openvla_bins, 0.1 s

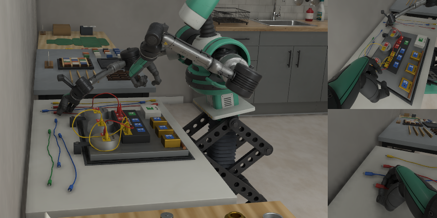R -477 24 2227, -55 82 13, -20 -28 94, 2, tips 18 33 107, 18 57 108, 6 43 74, -10 40 66, -21 39 60. L -48 -75 1694, 34 81 48, 87 -8 -49, 12, tips 18 -28 106, 17 -66 108, 7 -43 74, -10 -41 66, -22 -39 60. Base. Camera 680, 4 -96 -29

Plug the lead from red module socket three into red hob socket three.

128 128 128 128 128 128 1 128 131 126 129 125 126 128 128 125 128 128 126 128 129 127 128 128 128 128 128 128 31 128 128 128 128 128 128 128 128 128 128 128 128 128 128 128 128 128 128
